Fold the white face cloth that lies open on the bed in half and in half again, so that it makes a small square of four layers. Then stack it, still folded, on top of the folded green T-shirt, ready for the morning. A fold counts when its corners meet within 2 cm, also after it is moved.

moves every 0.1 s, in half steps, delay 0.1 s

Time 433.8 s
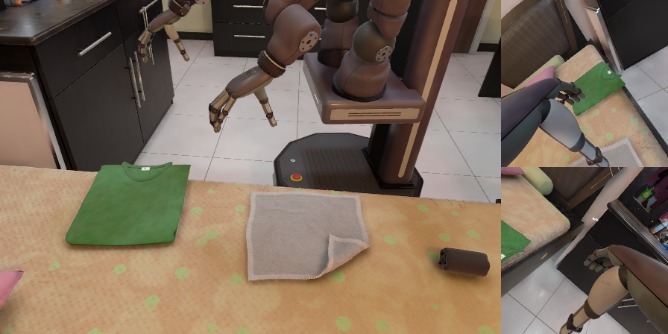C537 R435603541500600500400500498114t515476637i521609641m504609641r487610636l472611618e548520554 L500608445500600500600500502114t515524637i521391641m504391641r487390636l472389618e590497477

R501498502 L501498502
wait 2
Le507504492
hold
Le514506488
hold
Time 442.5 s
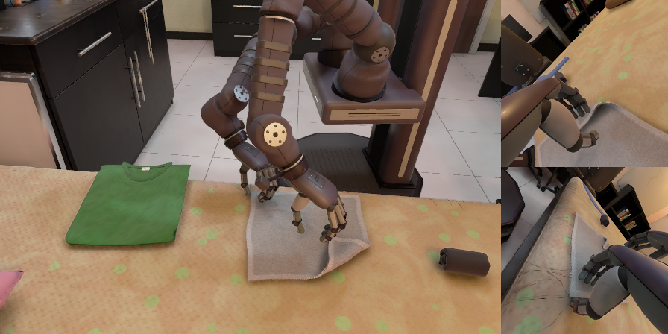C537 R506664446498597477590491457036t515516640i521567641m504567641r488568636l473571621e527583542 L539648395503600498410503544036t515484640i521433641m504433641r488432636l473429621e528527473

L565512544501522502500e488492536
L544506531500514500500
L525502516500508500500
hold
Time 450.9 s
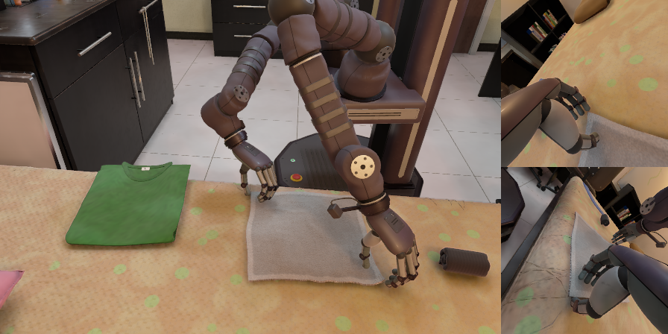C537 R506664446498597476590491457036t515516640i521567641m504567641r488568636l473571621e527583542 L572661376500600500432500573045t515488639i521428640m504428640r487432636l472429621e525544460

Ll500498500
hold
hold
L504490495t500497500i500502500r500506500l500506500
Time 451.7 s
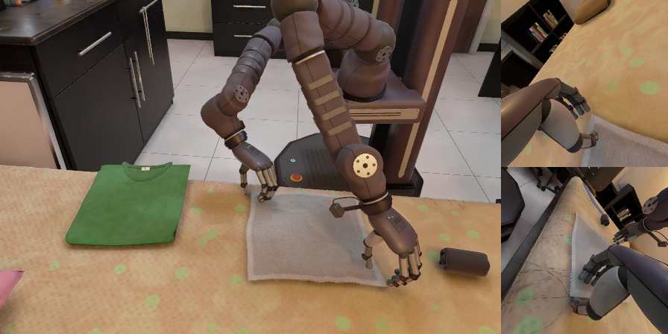C537 R506664446498597476590491457036t515516639i521567641m504567641r488568636l473571621e527583542 L572659375500600500432500573039t515484639i521431640m504429640r488433636l473430621e527541459

L446448502500490500500t500494499i500503499m500502500
L432464505499478498500t500499500i500501500m500500501r500497500l500498500
L424476507498468496500t500495500i500503500m500501500r500497500l500497500
L414484510498462496500t500504501i500499501m500502500
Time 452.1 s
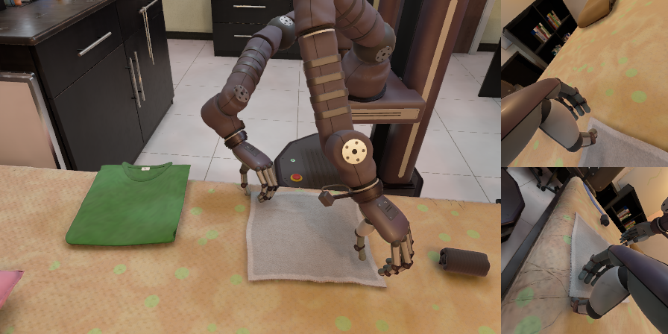C537 R506664446498597476590491457036t515516640i521567641m504567641r488568636l473571621e527583542 L564650375500600499428501570033t515480639i521434640m504431640r488434636l473432621e535529460

Rt501500500 L404486511498458496500
L396488513499456498500
L394488514501456497500
L401490515501456497500
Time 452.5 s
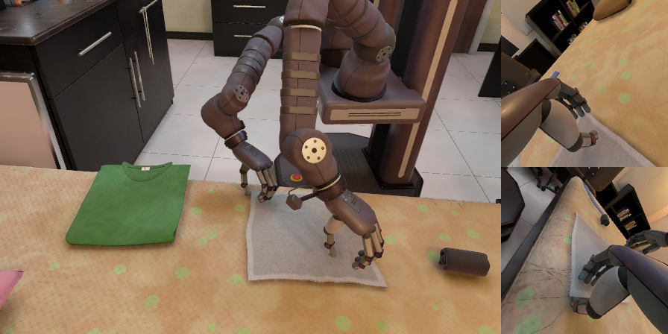C537 R506664446498597476590491457036t515516640i521567641m504567641r488568636l473571621e527583542 L549648376502600498414503551036t515483640i521433641m504433640r488432636l473429621e535529460

L407492514500458496500
L411496512500462496500e472556486
L408500511499466498500
L403504510499470498500
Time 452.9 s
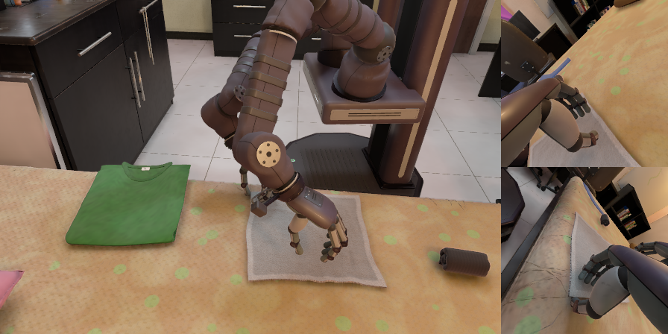C537 R506664446498597476590491457036t515516640i521567641m504567641r488568636l473571621e527583542 L532647378505600499404505528036t515484640i521433641m504433640r488432636l473429621e530537459

L396510509499476498500
L397516508499480498500
Rt500500499 L408520507500482500500
L430516506500484500500
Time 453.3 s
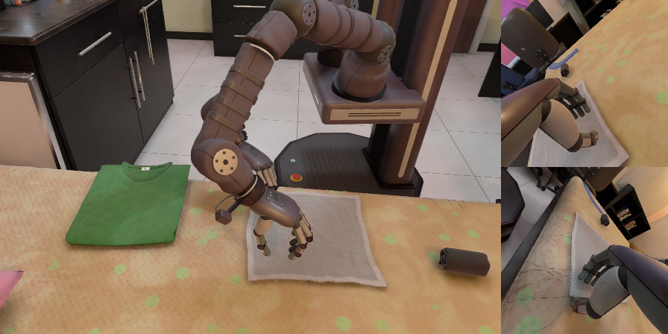C537 R506664446498597476590491457036t515516640i521567641m504567641r488568636l473571621e527583542 L515648379507600499401507512036t515484640i521433641m504433640r488432636l473429621e525550457

L454510502
L474504503500494500500
hold
Rt501501501
